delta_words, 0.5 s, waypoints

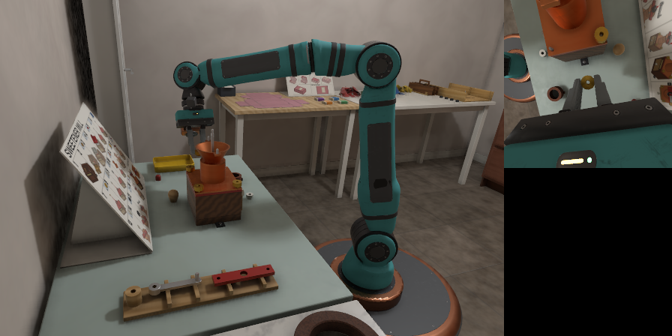R -151 374 1005, 15 91 -39, -94 0 -34, 23. Base. Camera 506, 2 39 92, 100 -4 0

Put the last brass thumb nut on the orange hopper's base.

R right 84 up 7 near 54 ccw 5 close 10 B500500500
